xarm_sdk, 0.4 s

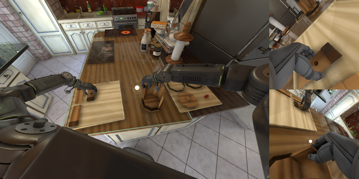R 512 71 138, 5 -1 -100, 29 96 0, 3, tips 13 29 104, 20 44 105, 6 45 105, -9 36 47, -19 35 43. L 418 483 18, 0 0 -100, -50 87 0, 49, tips 13 -7 105, 18 -69 105, 3 -69 105, -11 -71 102, -23 -66 91. Base. Head 18 52. Camera 125 25 611, 58 19 -79, 31 -95 0
right.set_servo_cartesian([511.8, 71.1, 138.0, 179.9, 2.9, 163.1])
right.set_gripper_position(35)
right.move_thumb(13.4, 28.8, 104.3)
right.move_index(20.5, 44.4, 105.1)
right.move_middle(6.2, 45.0, 105.2)
right.move_ring(-8.9, 36.0, 47.2)
right.move_little(-18.5, 35.0, 42.7)
left.set_servo_cartesian([417.9, 482.8, 17.8, -179.9, 0.2, -150.1])
left.set_gripper_position(520)
left.move_thumb(13.0, -7.3, 104.5)
left.move_index(17.9, -69.1, 105.0)
left.move_middle(2.9, -69.5, 104.8)
left.move_ring(-10.5, -70.7, 102.4)
left.move_little(-22.6, -66.2, 91.3)
base.move(0.0, 0.0, 0.0)
head.move(17.9, 52.1)

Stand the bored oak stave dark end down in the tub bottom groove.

right.set_servo_cartesian([511.9, 71.0, 137.2, 180.0, 2.9, 163.1])
right.set_gripper_position(64)
right.move_thumb(13.3, 27.6, 104.3)
right.move_index(20.4, 45.5, 105.1)
right.move_middle(6.0, 46.9, 105.1)
right.move_ring(-9.0, 36.2, 47.2)
right.move_little(-18.3, 35.0, 42.6)
left.set_servo_cartesian([424.5, 470.1, 46.2, -180.3, 3.2, -151.2])
left.set_gripper_position(362)
left.move_thumb(13.9, -20.0, 103.5)
left.move_index(17.8, -62.7, 104.3)
left.move_middle(3.0, -65.0, 104.0)
left.move_ring(-10.5, -69.1, 102.3)
base.move(0.0, 0.1, 0.0)
head.move(17.8, 52.0)
